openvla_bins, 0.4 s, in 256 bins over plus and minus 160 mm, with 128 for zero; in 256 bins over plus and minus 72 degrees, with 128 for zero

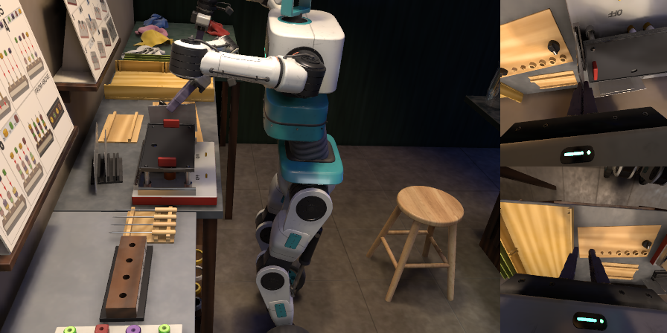R -209 -424 1857, -27 83 49, 0 51 -86, 26. L -250 -190 1553, -69 64 34, 7 52 -85, 2. Base. Camera 806, 7 -86 -51

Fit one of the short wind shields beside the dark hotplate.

128 128 128 128 128 128 51 125 136 131 127 127 127 0 128 128 128
